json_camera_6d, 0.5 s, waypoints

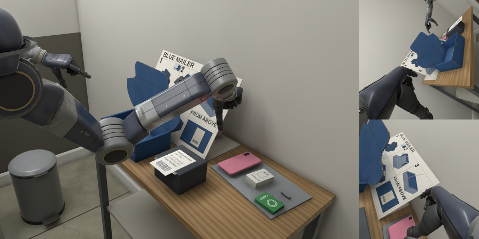R 128 -13 915, 13 76 64, 24 -65 72, 58, tips 15 -3 124, 15 97 126, 6 44 74, -10 40 66, -21 39 59. L -403 -150 1203, 43 65 63, -90 29 33, 72, tips 15 12 123, 15 -105 124, 6 -43 75, -10 -40 66, -21 -39 60. Base. Camera 1402, 4 -89 -46
{"right": {"position": [0.128, -0.013, 0.915], "rotation": [-0.962, -0.063, 0.266, 0.242, -0.647, 0.723], "gripper": 0.058, "thumb": [0.015, -0.003, 0.124], "index": [0.015, 0.097, 0.126], "middle": [0.006, 0.044, 0.074], "ring": [-0.010, 0.040, 0.066], "little": [-0.021, 0.039, 0.059]}, "left": {"position": [-0.403, -0.150, 1.203], "rotation": [-0.034, 0.706, -0.708, -0.901, 0.285, 0.327], "gripper": 0.072, "thumb": [0.015, 0.012, 0.123], "index": [0.015, -0.105, 0.124], "middle": [0.006, -0.043, 0.075], "ring": [-0.010, -0.040, 0.066], "little": [-0.021, -0.039, 0.060]}, "base": [0.000, 0.000, 0.000]}

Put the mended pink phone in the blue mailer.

{"right": {"position": [0.177, 0.023, 0.937], "rotation": [-0.941, 0.335, 0.045, -0.173, -0.594, 0.786], "gripper": 0.058, "thumb": [0.015, -0.003, 0.124], "index": [0.015, 0.097, 0.126], "middle": [0.006, 0.044, 0.074], "ring": [-0.010, 0.040, 0.065], "little": [-0.021, 0.039, 0.059]}, "left": {"position": [-0.403, -0.151, 1.203], "rotation": [-0.034, 0.705, -0.708, -0.901, 0.285, 0.327], "gripper": 0.072, "thumb": [0.015, 0.012, 0.123], "index": [0.015, -0.106, 0.124], "middle": [0.006, -0.044, 0.075], "ring": [-0.010, -0.040, 0.066], "little": [-0.021, -0.039, 0.060]}, "base": [0.000, 0.000, 0.000]}
